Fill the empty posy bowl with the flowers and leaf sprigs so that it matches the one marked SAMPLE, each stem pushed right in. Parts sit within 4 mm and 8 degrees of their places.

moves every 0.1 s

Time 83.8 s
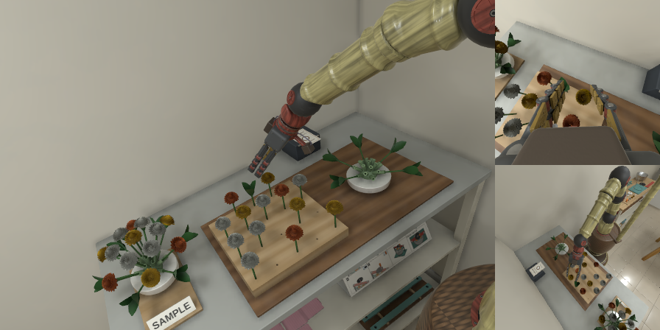C536 R480643441449581530554502584058e574531351

R468506478505496502500
R478505484
R487503490
R494501495500500501500
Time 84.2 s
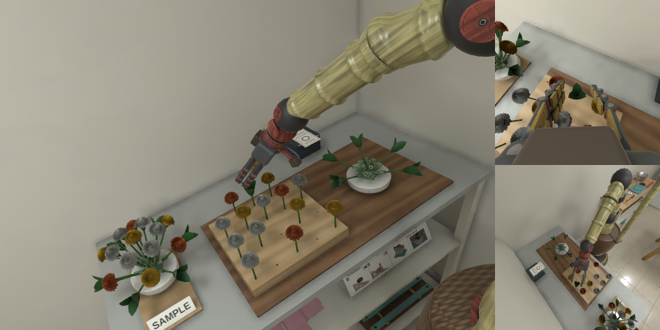C536 R471646435448579531552500586058e570533350

hold
R501498499
hold
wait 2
R501498500
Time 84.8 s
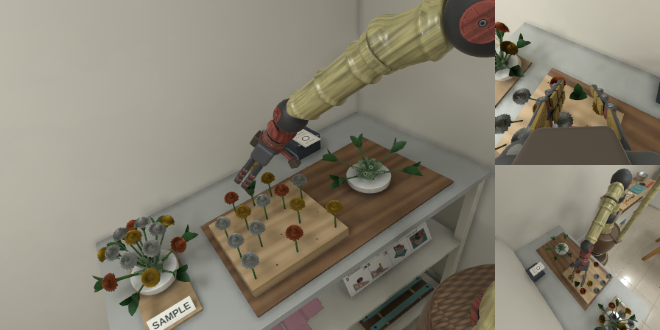C536 R471646435447579531552500586058e570533350

R502499501
hold
hold
R501497499
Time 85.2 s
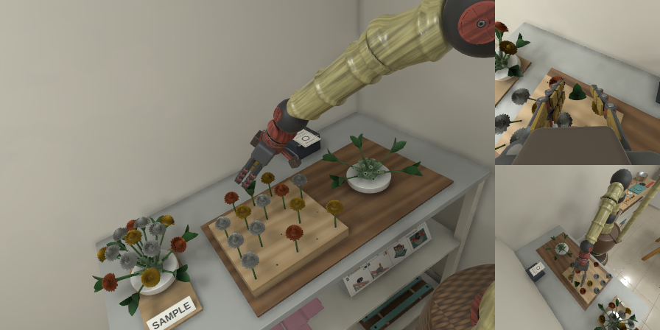C536 R471646436447579531552500586058e570533351

hold
hold
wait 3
R501503499
R501509499
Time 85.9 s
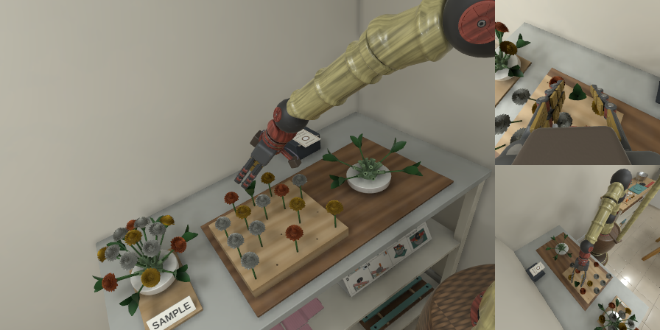C536 R471646436447579532552500586058e570533351

R501517499501500500500
R500520500
R501518499
R501511499
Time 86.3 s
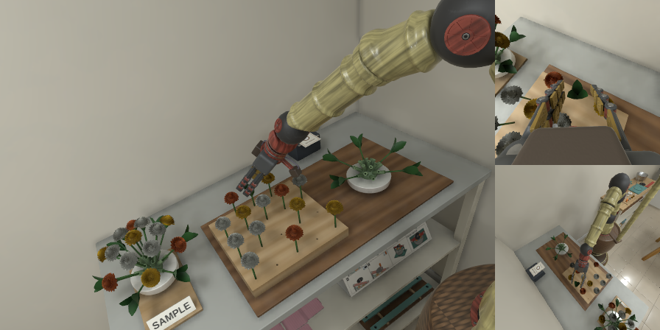C536 R470655436448579532552500586058e567537353

R502503499
hold
hold
R501499499500500500472
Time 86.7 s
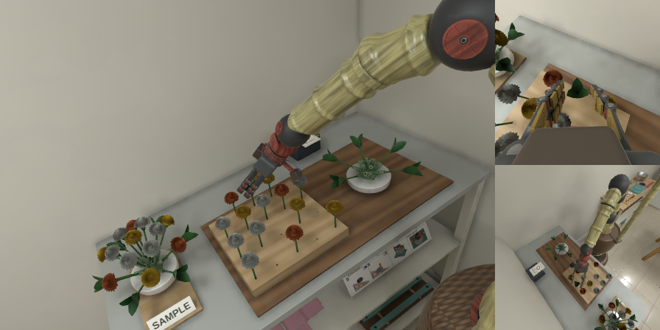C536 R471656435447579532552500586058e567538353

hold
hold
hold
hold
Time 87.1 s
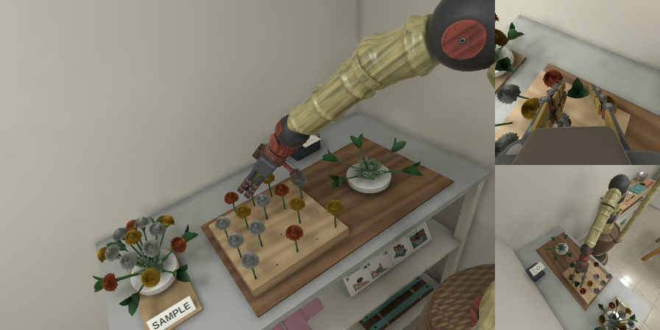C536 R470656435448579532552500586048e567538353

hold
hold
hold
R502497500
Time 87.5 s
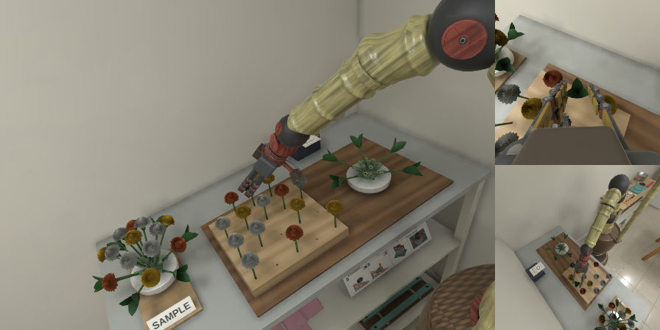C536 R470656435448579532552500586045e567538353

R502493500
R501486499
R501475499
R502465499
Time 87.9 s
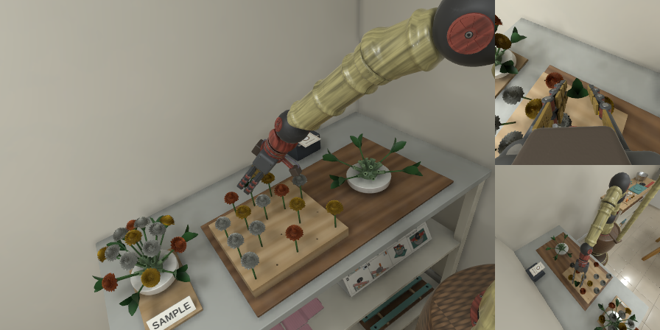C536 R470651435447579532552499586045e568535352

R504456499
R507451499
R512452497501498498500
R516458495503496497500
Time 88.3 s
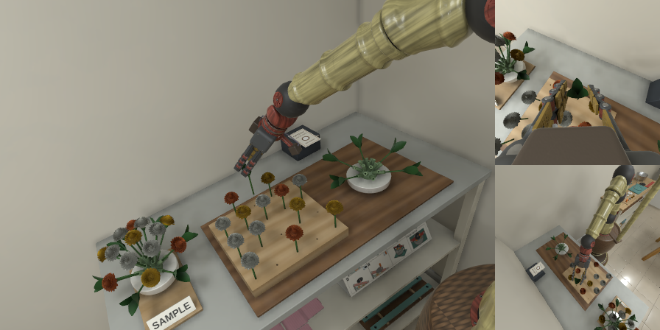C536 R473633435448579532551499586045e575528346

R519466491506493494500
R521473488509490491500
R521482487510487490500
R520490486510486489500
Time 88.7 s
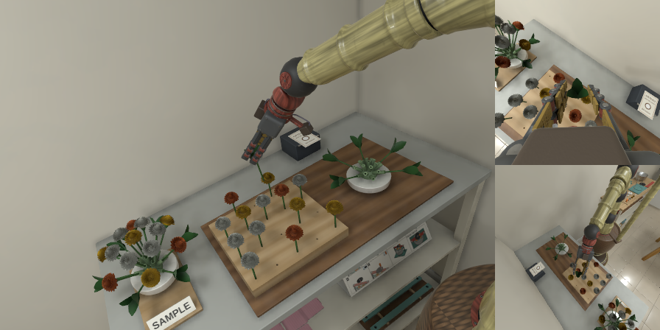C536 R481622431452581534538484591045e582524338

R519496486510487489500
R519498486510487489500
R520501486509486489500
R521503486509486488500
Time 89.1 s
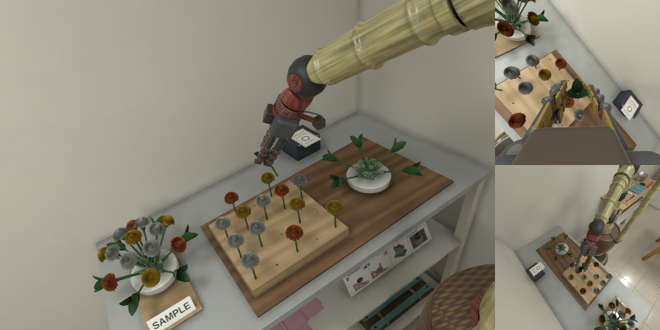C536 R488621425458583537516467593045e587522332

R522505486509486488500
R522505486508487488500
R523506487508487489500
R524506487508486489500
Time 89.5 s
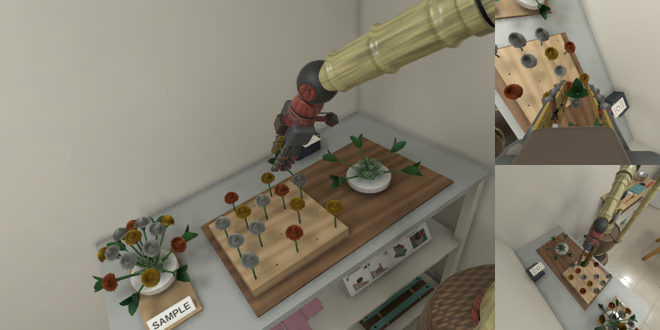C536 R497624420465585539491455589045e592522327

R526508487507486488500
R526507487507486488500
R526508488507486488500
R527508488507486487500
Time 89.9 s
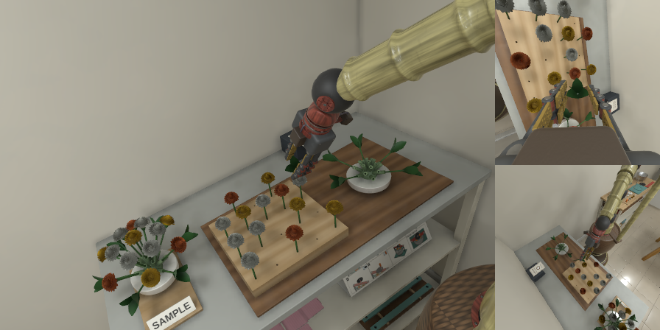C536 R507628414471586541465450580045e597521322

R528508489506486487500
R529507489506486488500
R530507490506486488500
R530507490506486487500
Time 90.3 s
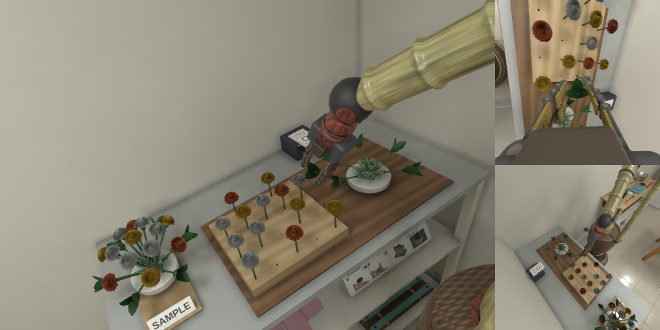C536 R518631410477587543441452565045e603522317

R531508491505486487500
R531508491505486487500
R533508492505486487500
R533508492504486487500
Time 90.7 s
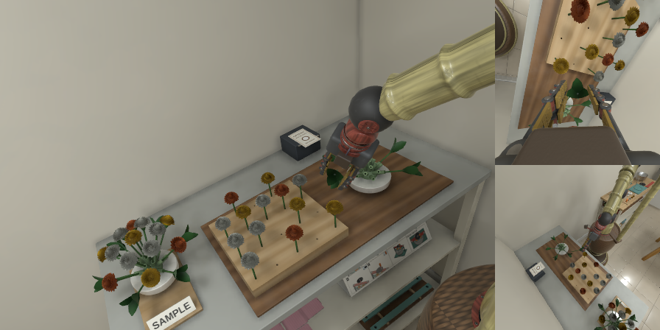C536 R531635406484588546421461548045e608522311

R533509493504486487500
R533509494504486486500
R534510494504486486500
R534511495503486487500
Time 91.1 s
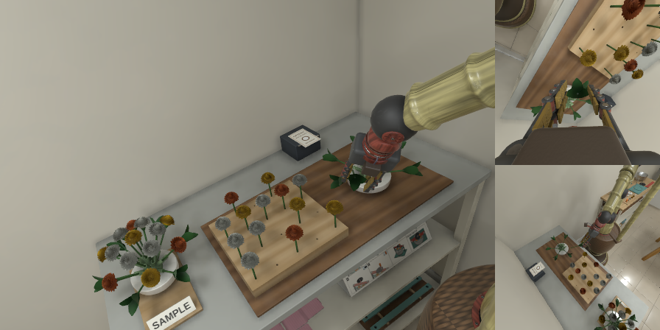C536 R544639403491588547407476528045e612523306

R535514495503486487500
R536518496503487486500
R534525497503488487500
R529530499502490490500
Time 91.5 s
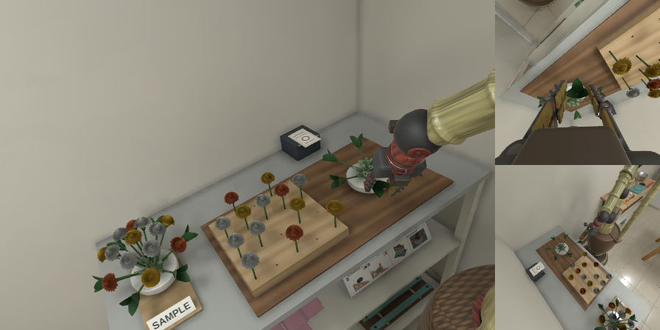C536 R558648401498587549401493508045e613524303

R522530505501493493500
R515526510501497496500
R508517513500499498500
R504508511
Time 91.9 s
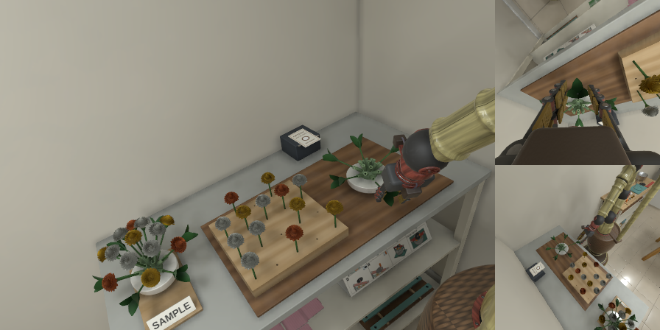C536 R565659405501587549400500501045e607525309

R501501507
hold
hold
hold
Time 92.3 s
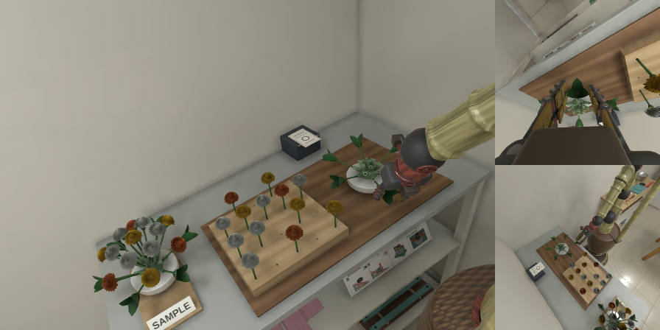C536 R565660407501587549400500501045e605525311

hold
hold
hold
hold
R501499503
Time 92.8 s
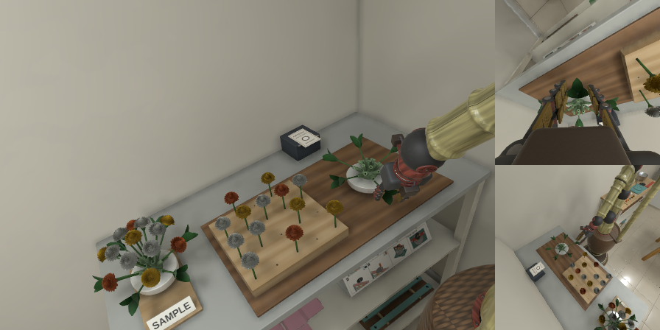C536 R565660407501587549400500502045e605525311

R501499507
R501500508
R501501508501500500500
R502501507
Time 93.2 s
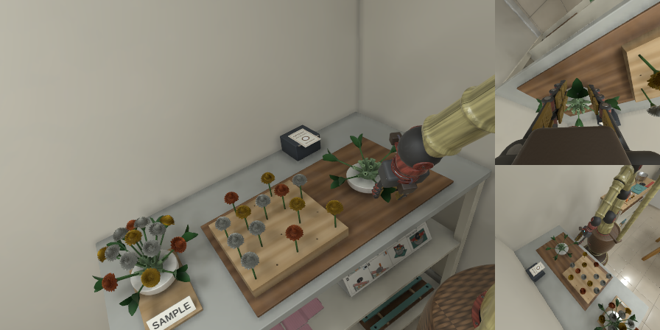C536 R565660410501587549400500501045e603525314

R502501506
hold
R501499501
hold
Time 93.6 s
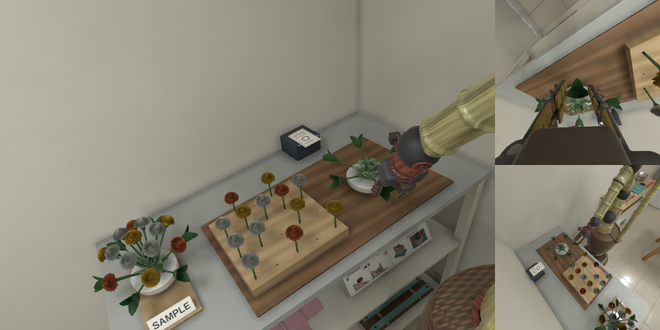C536 R565661412501587550400500501045e602525315

hold
R501500502
R501501505
R501502508
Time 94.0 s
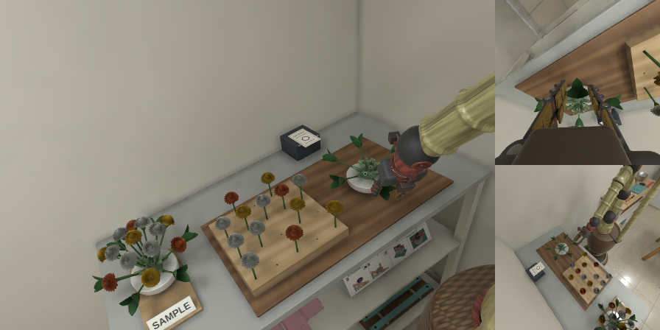C536 R565661412501587550400500501045e602526316

R501502509
R501501507
R501500505
hold
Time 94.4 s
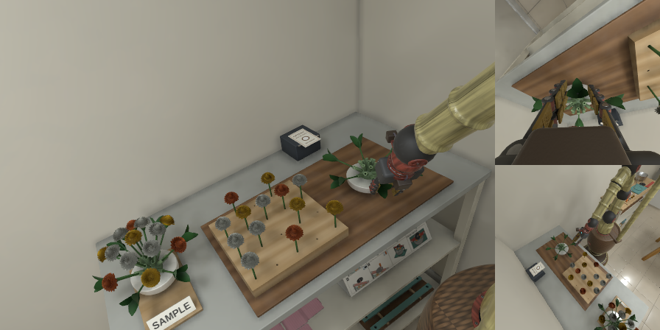C536 R565663416501587550400500501045e600526319

R501499501
hold
hold
R501499501500500500513
hold
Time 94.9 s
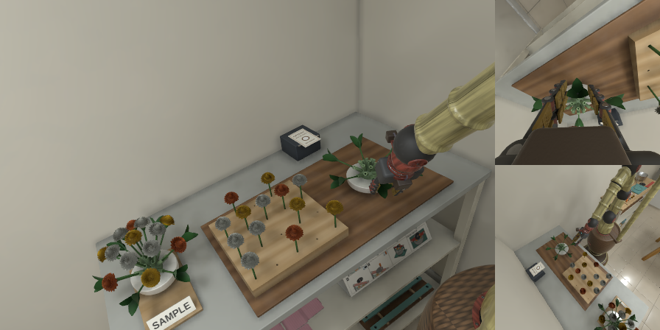C536 R565663416501587550400500501045e600526319

hold
hold
hold
hold
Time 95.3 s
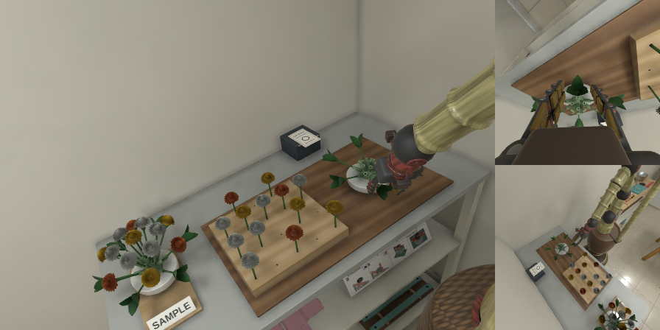C536 R565663417501587550400500501058e599526320

R501498498
hold
R501496497
R501491495e506501491
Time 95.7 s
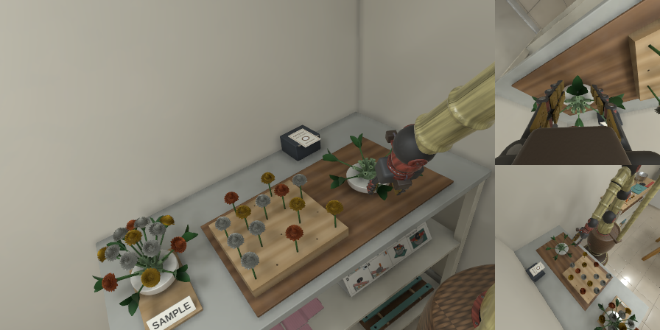C536 R565662416501587550400500501058e600526319

R501483491e510498484
R499473486499500501500
R494464485496501501500
R486460486491502502500
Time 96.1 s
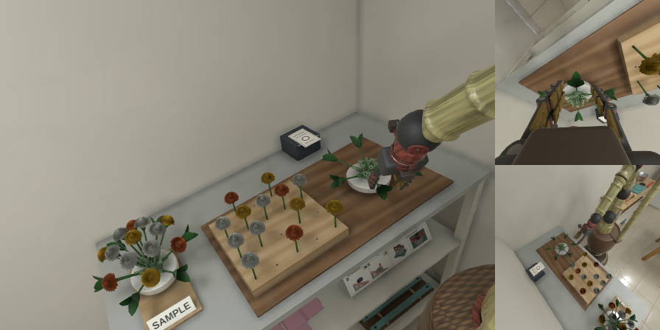C536 R563651411500588547400499503058e605523311

R477460488487503503500
R470465487483504504500
R464474485480504504497
R460482483479504504500
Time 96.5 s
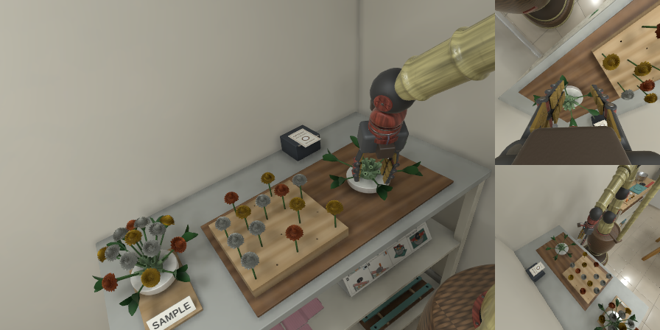C536 R550638405498597526401495509058e605519312

R458491483480504504500
R457498482480504503500
R457503482480504503500
R457506482480505503500
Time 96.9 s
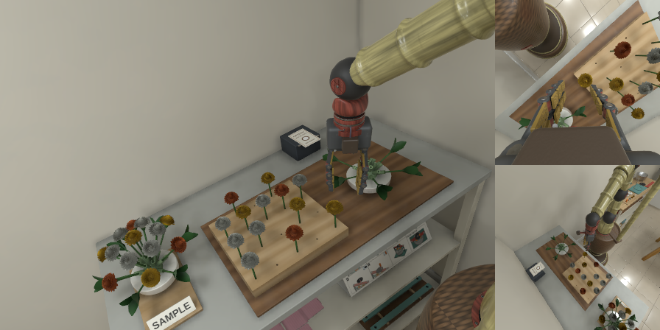C536 R532638399495600499402495517055e595518325

R458508482480505503500
R458509482480505503500
R459510482480504503500
R458511483481504502500
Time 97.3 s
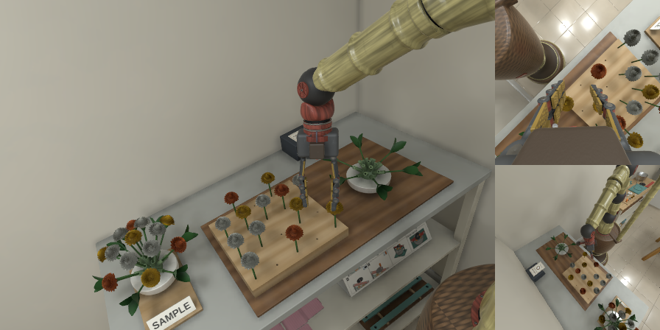C536 R514642392491596472403498525055e582521340

R460511483484504502500
R463510485489503501500
R471508487493502501500
R480506491
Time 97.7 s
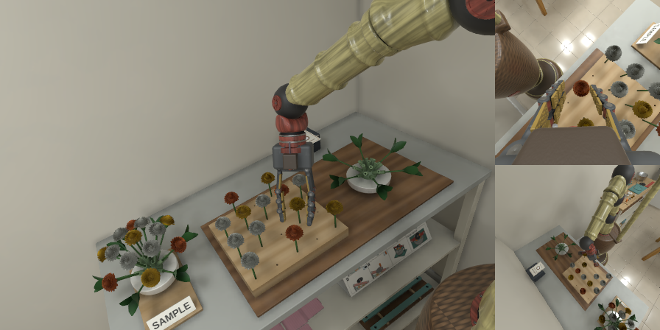C536 R500646387489591460404501528055e571526350

R490503495
R497500498
R500499499
hold
hold
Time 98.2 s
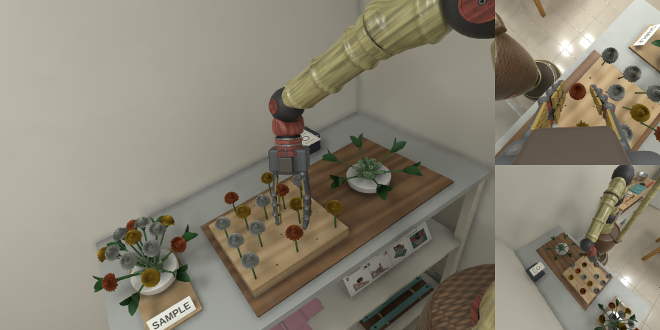C536 R497647386488591459404500528055e569527351

hold
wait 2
R502504499
R502511499
R502521499500499500500
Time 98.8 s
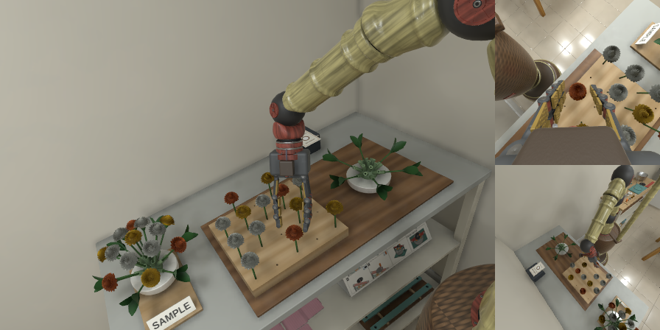C536 R497650386488591459404500528055e568528352

R501526499
R501523499
R501513499
R502505499
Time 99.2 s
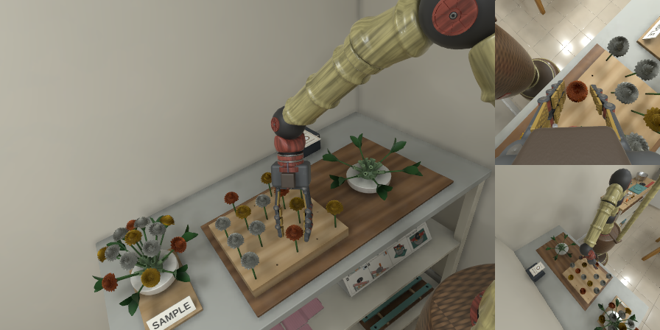C536 R497659386489590459404501527055e565531355

hold
hold
R501498500500500501479
hold
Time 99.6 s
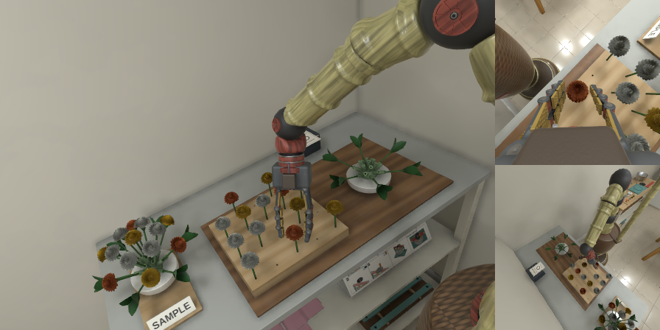C536 R498659386488590459404500527055e565531356

hold
hold
hold
hold
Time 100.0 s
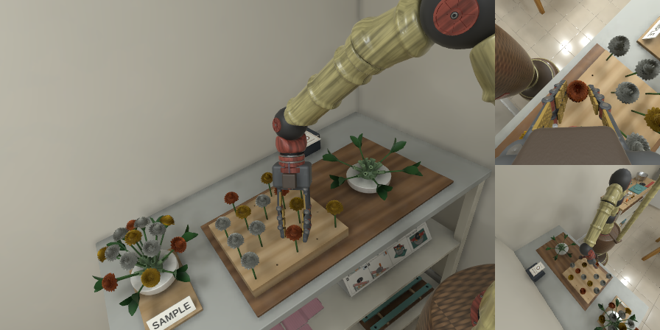C536 R498659386488590459404500527044e565531356

hold
hold
R501497499
R501493499
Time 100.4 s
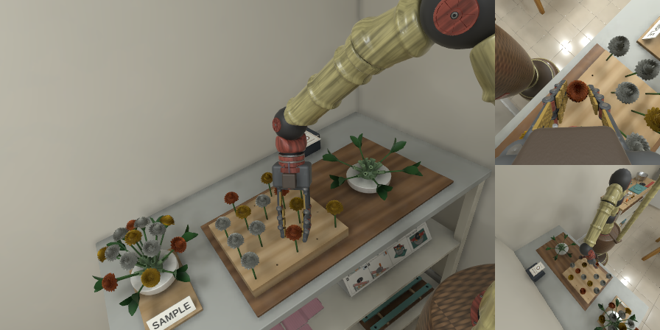C536 R498659386488590459404500527043e565531356

R501486499
R501475499
R502464499
R505455502501500500500
